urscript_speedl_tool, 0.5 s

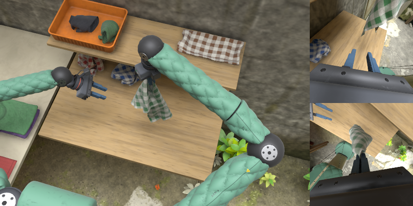R -7 1170 708, 0 100 0, 87 0 49, 3. L -227 1428 798, 79 61 -4, -4 -2 -100, 33. Base. Camera 1705, 0 89 46, 100 -1 0

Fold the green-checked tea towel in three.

speedl(in_tool([-0.022, -0.010, -0.060, 0.00, 0.00, 0.00]), a=5) # right
rq_move(255) # right
speedl(in_tool([0.037, 0.008, 0.078, -0.18, 0.30, 0.08]), a=5) # left
rq_move(171) # left
set_base([0.000, 0.000, 0.000])
